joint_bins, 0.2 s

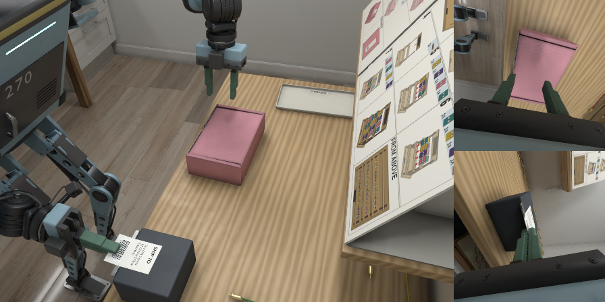R joints 109 74 -121 127 -33 -58 27, 535 -342 80, 99 2 -16, 16 1 99, 0. L joints 134 19 -109 70 116 -78 -43, 601 95 161, 1 -14 -99, 100 1 1, 51. Torso joints 414. Base. Camera 879 -624 682, -26 68 -69, 95 32 -3

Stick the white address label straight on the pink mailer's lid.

128 128 128 128 128 128 128 0 128 128 128 128 128 128 128 118 128 128 128 128
